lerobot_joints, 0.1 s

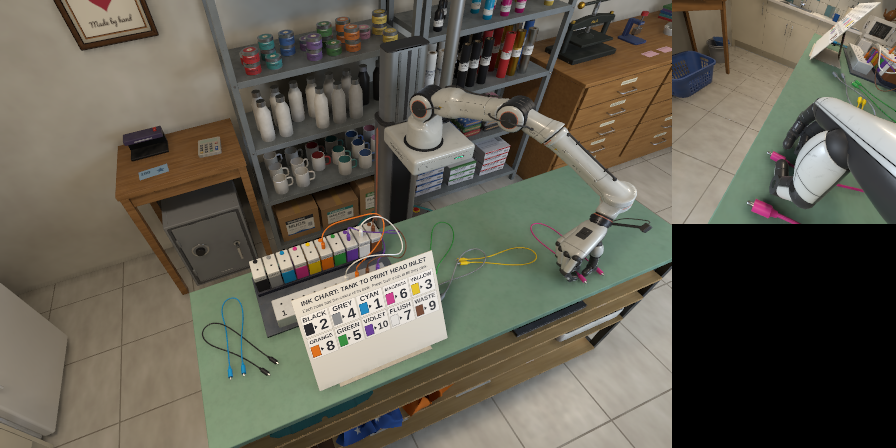R joints -25 71 46 -67 84 115, 823 182 854, 31 1 -95, 0 -100 -1, 10, tips 24 44 154, 25 89 156, 9 62 106, -14 57 94, -31 56 85. Torso joints 584. Base. Camera 1260 -774 1960, -66 19 -73, 34 94 -7
{"j1.pos": -25.3, "j2.pos": 71.2, "j3.pos": 46.2, "j4.pos": -67.4, "j5.pos": 83.9, "j6.pos": 115.0, "grip.pos": 7, "thumb_x.pos": 24.0, "thumb_y.pos": 44.0, "thumb_z.pos": 154.3, "index_x.pos": 25.0, "index_y.pos": 88.9, "index_z.pos": 156.3, "middle_x.pos": 8.7, "middle_y.pos": 61.6, "middle_z.pos": 105.8, "ring_x.pos": -14.1, "ring_y.pos": 57.3, "ring_z.pos": 93.7, "little_x.pos": -30.7, "little_y.pos": 55.8, "little_z.pos": 84.9, "t1.pos": 584.4, "forward.pos": 0.0, "left.pos": 0.0, "turn_left.pos": 0.0}

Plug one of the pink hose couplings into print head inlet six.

{"j1.pos": -26.0, "j2.pos": 72.6, "j3.pos": 43.6, "j4.pos": -67.7, "j5.pos": 85.7, "j6.pos": 114.0, "grip.pos": 7, "thumb_x.pos": 24.0, "thumb_y.pos": 44.1, "thumb_z.pos": 154.3, "index_x.pos": 24.2, "index_y.pos": 89.2, "index_z.pos": 156.6, "middle_x.pos": 8.6, "middle_y.pos": 61.6, "middle_z.pos": 105.9, "ring_x.pos": -14.1, "ring_y.pos": 57.5, "ring_z.pos": 93.8, "little_x.pos": -30.4, "little_y.pos": 55.9, "little_z.pos": 85.0, "t1.pos": 584.4, "forward.pos": 0.0, "left.pos": 0.1, "turn_left.pos": 0.0}
